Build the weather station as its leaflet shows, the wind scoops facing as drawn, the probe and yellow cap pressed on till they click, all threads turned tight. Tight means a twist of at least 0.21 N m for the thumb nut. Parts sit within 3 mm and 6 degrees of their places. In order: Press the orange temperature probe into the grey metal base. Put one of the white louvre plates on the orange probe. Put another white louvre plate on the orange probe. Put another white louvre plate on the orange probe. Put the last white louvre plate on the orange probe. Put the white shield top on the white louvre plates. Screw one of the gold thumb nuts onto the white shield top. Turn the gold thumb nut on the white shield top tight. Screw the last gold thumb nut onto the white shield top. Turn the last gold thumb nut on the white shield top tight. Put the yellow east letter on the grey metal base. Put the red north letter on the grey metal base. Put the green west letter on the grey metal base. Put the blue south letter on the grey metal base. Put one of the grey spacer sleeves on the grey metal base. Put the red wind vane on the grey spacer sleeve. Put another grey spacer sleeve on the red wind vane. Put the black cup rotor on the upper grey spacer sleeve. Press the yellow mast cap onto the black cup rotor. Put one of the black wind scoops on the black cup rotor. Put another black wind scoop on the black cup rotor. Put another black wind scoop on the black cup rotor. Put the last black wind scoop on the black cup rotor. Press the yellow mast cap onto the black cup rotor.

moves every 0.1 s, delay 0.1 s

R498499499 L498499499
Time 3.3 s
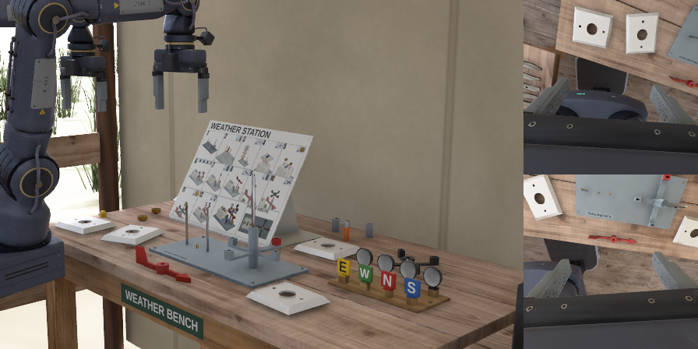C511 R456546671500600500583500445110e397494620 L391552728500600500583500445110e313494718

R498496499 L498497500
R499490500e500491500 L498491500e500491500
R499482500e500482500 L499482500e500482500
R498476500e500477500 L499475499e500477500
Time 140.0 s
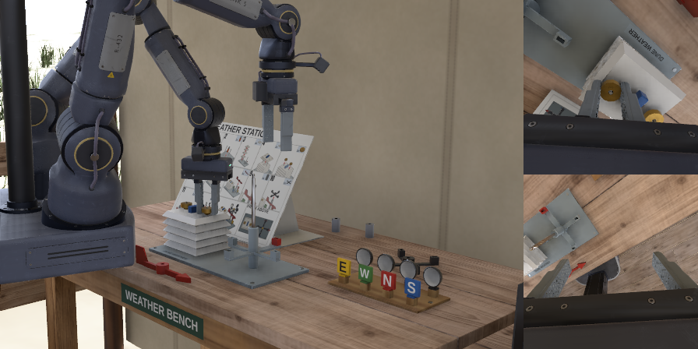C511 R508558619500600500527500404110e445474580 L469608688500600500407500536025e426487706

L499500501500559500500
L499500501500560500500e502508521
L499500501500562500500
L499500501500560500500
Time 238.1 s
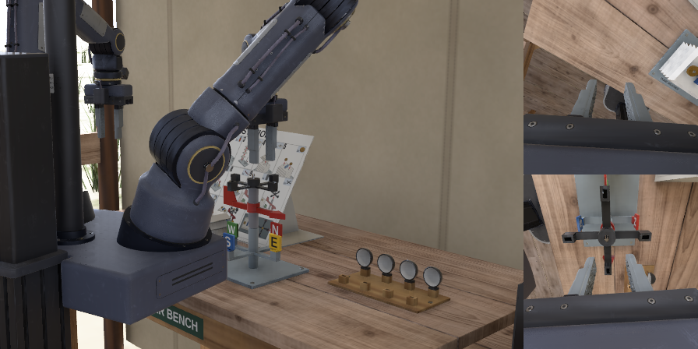C511 R503571654500600500574500567040e527490585 L406571727500600499594500466037e381474659

R534486474500544500500 L485539546501499500500
R535486474500545500500 L484541548
R535486474500545500500 L484541548501499499500
R535485474500545500500 L485541548501498499500
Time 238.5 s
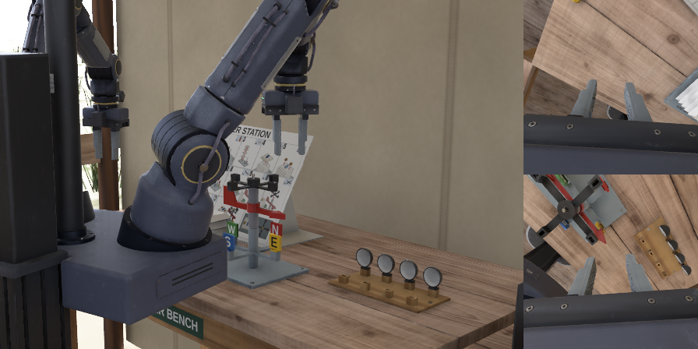C511 R517565644500600501600500510040e519483571 L400588746500600500595500467037e389485678

R534485474499544500500 L485540547
R533486475499543500500 L485540547500499500500
R531488477500540500500 L485540547501499500500
R523491482500530500500 L488538542501499500500
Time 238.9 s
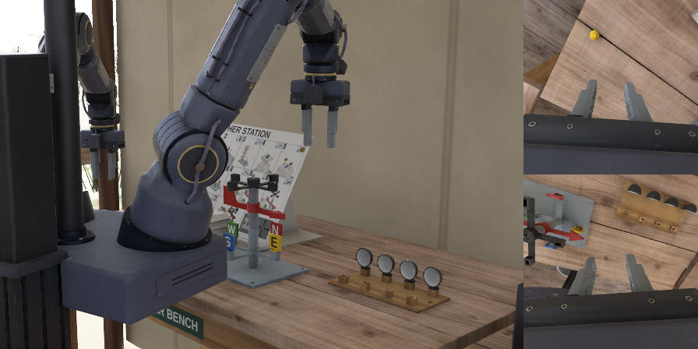C511 R531560634500600500586500449040e510478563 L393605766500600499595500469037e391505696

R514494488500519500500 L489535534501499500500
R507496493500509500500 L493529522
L497520510
L500509502
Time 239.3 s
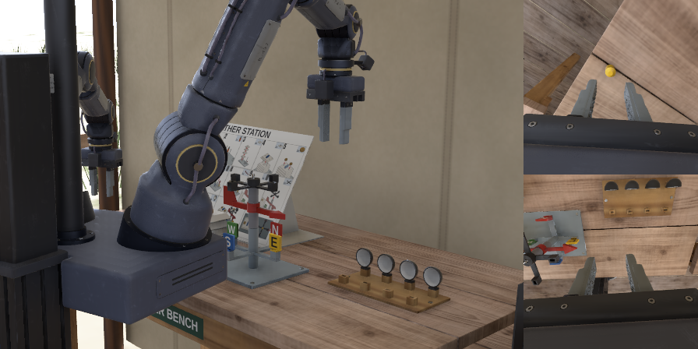C511 R537557630500600500571501430040e507476561 L389619778500600499596500470037e389527706

R500500499
L500499499
hold
L500500499
L500505499
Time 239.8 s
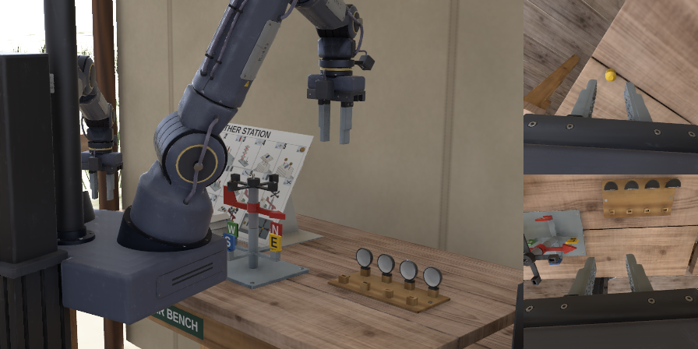C511 R537557630500600500571500430040e507476561 L389621778500600500595500470037e389529707

L501513499
L500521499
L500525499
L500522499
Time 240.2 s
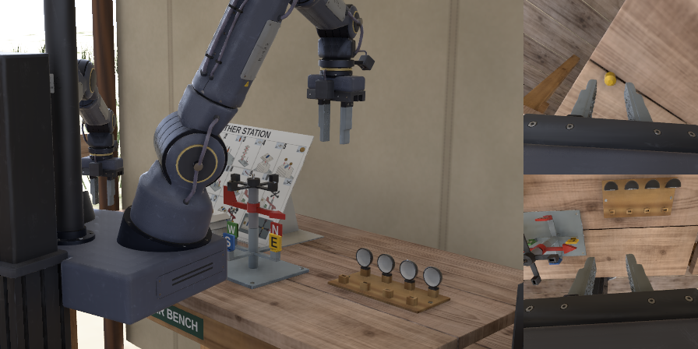C511 R537557630500600500571500430040e507476561 L389626778500600500596500470037e389532708

L500516499
L500507499
hold
L500499499
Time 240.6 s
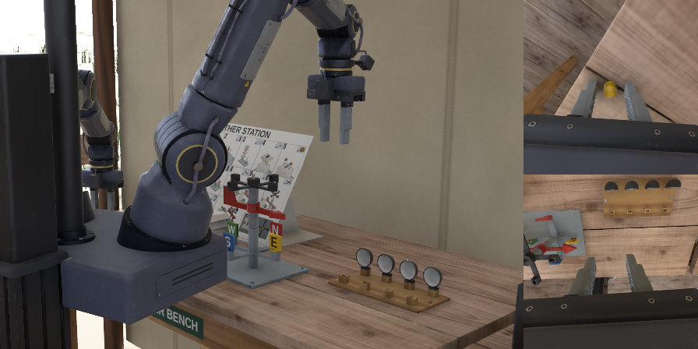C511 R537557630500600500572500430040e507476561 L389633778500600500596500470037e389538709

hold
L500499499500500500463
hold
hold
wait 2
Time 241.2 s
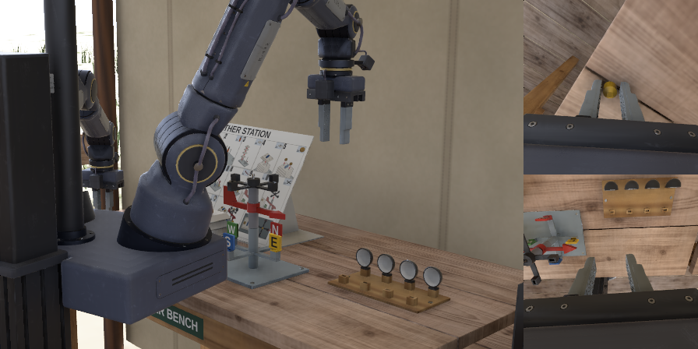C511 R537557630500600500572500430040e507476561 L390633778500600500596500470017e389538709

hold
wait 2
L500491499
L502482497
L511470487500504500500
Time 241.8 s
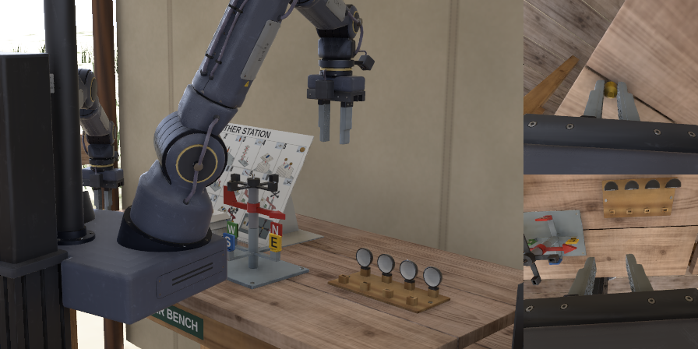C511 R537557630500600500572500430040e507476561 L390631778500600500596500470016e389537709

L521464474500508500500
L532461464500511500500
L535464458500512500500
L538465456500513500500
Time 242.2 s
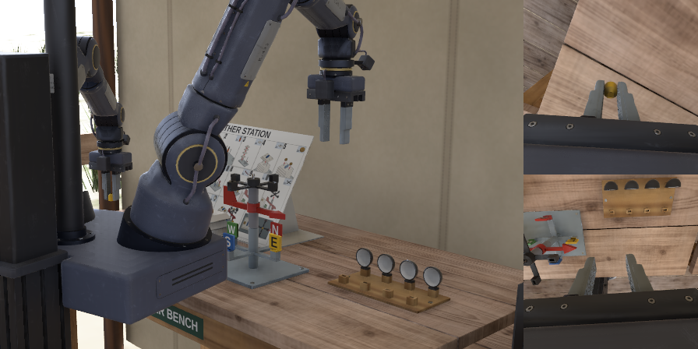C511 R537557630500600500571500430040e507476561 L399617767500600500591500459016e393518703

L538465456499514500500
L538465456499514500500
L539465454499514500500
L538468455499514500500
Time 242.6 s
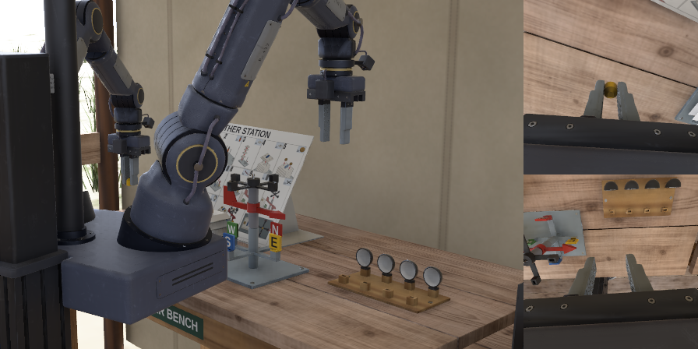C511 R537557630500600500572500430040e507476561 L414604752500600501583500444016e397499690

L539470455500514500500e510473469
L540472454500514500500
L541473453500514500500
L541474452499515500500
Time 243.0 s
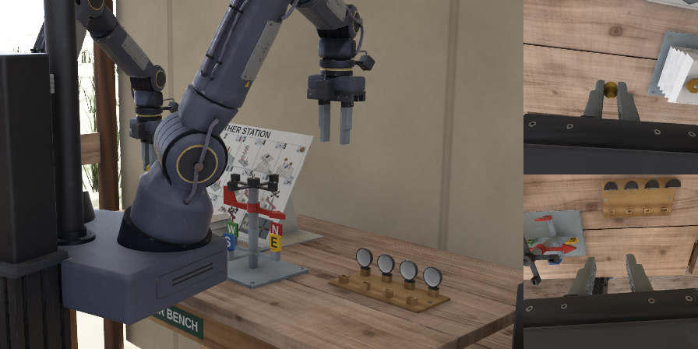C511 R537558630500600500572500430040e507476561 L432591731500600501568500427016e401486677

L541475452499515500500
L541477452499514500500
L542479452500515500500
L542482451500515500500
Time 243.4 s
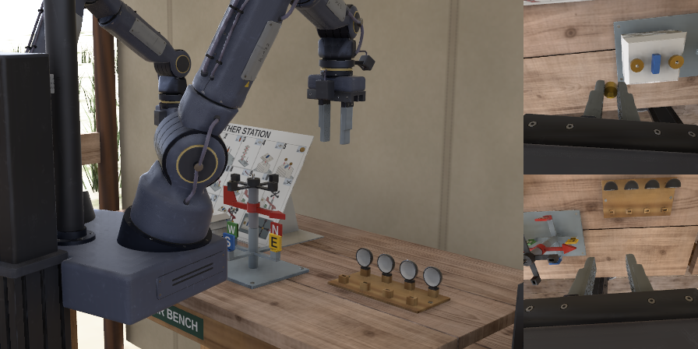C511 R537557630500600500572500430040e507476561 L450580711500600500551500414016e402479666

L542484451500515500500
L544486449499516500500
L543489450499515500500
L544492449500516500500
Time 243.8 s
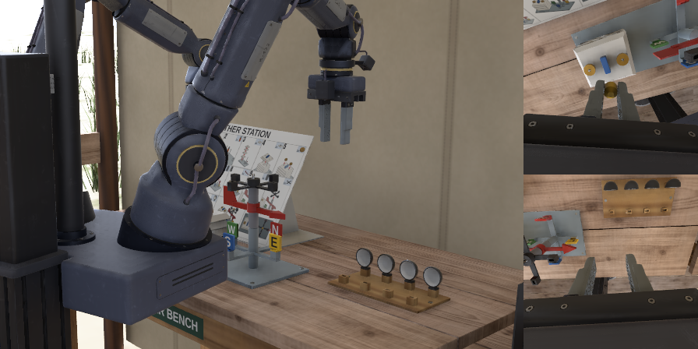C511 R537557630500600500572500430040e507476561 L468574691500600500531500405016e407477659

L545493448500516500500
L544493449500516499500
L541494452499515499500
L536499458500513499500
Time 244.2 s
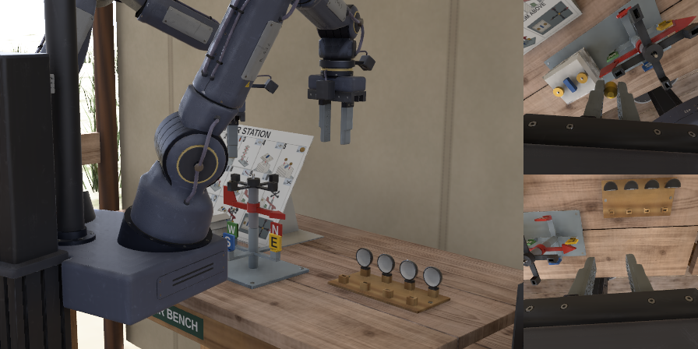C511 R537558630500600500572500430040e507476561 L487572670500600500508500400016e417478653

L527506468500510500500
L516512481e518507492
L504514494500502499500
L499510499
